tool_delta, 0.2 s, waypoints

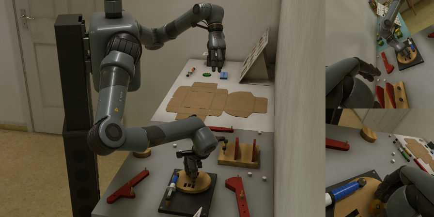R 96 853 1309, 1 100 0, -19 0 98, 33, tips 17 22 124, 26 71 125, 6 71 124, -13 40 66. L 208 544 1677, 0 100 1, -11 0 99, 96, tips 17 13 122, 29 -106 123, 6 -107 125, -13 -40 67. Base. Camera 907, -1 41 91, 100 1 0

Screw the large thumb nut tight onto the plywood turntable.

R501499500500501475499t500500500i500499500m500500500r500500499 L500500500500500500500t500500500r500500500 B500500500
